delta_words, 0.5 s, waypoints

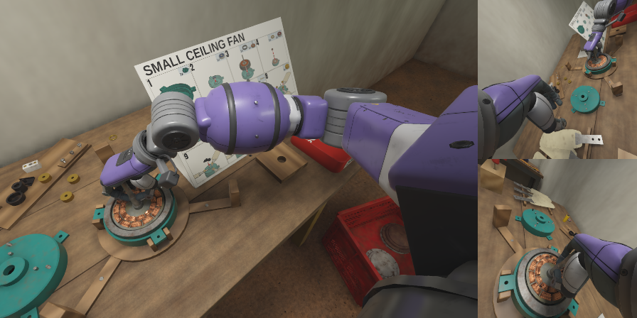R -214 414 248, -7 100 -1, -100 -7 -5, 1, tips 17 36 108, 18 58 110, 6 45 63, -10 43 56. L -488 224 -10, 0 100 0, -9 0 -100, 28, tips 15 -25 124, 23 -68 126, 6 -68 125, -10 -40 66. Base. Head -40 49. Camera 487, 0 76 65, 100 0 0

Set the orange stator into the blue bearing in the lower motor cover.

R right 1 up 1 tipleft 1 open 6t500495500i500504500m500500500r500499500 L near 1 open 1t500501500i500500500m500499500r500500500 B500500500 E504500
